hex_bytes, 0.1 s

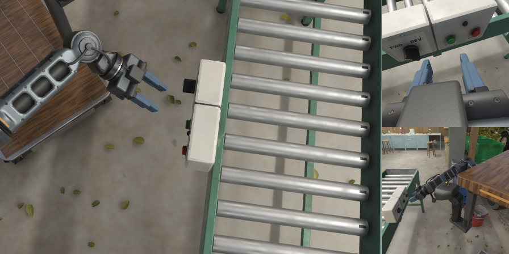R -21 1023 372, 74 60 -30, -31 -9 -95, 50. Camera 2033, 6 96 28, 100 -6 0

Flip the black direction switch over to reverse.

7B17E88588238C578976A
